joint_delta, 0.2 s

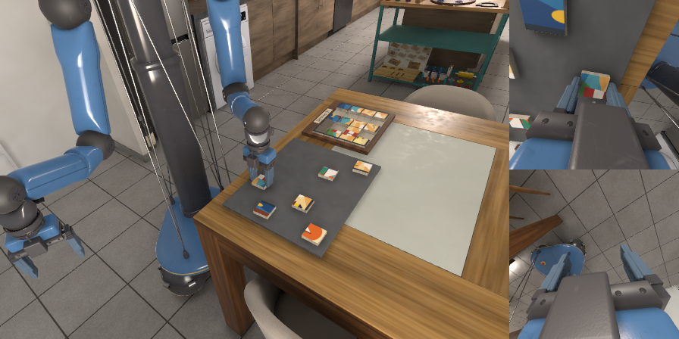R joints 33 16 99 0 -115 -33, 445 -457 855, 0 0 -100, 0 -100 0, 94. L joints -14 -3 111 0 -108 -51, 402 132 790, 0 0 -100, -91 -42 0, 52. Torso joints 653. Base. Camera 1068 -208 1452, -69 33 -64, 49 87 -8

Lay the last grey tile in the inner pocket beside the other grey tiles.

L500500500500500500482 B500500500
